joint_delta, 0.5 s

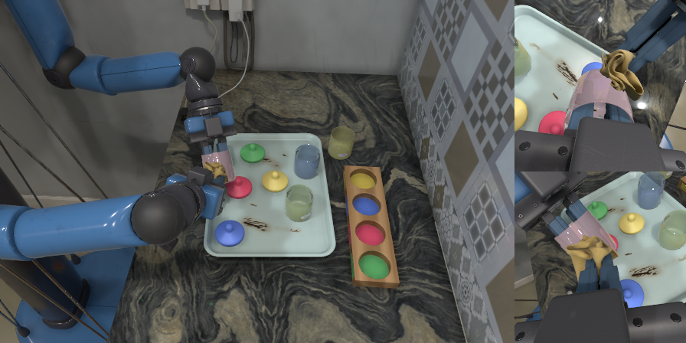R joints -2 -2 107 52 -86 -65, 465 -27 154, 20 79 -58, 96 -28 -5, 7. L joints -9 -3 108 38 -82 -52, 466 14 131, 24 -66 -71, -91 -41 7, 18. Torso joints 799. Base. Camera 588 -517 752, -6 66 -75, 100 8 -1

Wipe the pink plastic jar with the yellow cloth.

R482498521494502525501 L500500501503500500512 B500500500
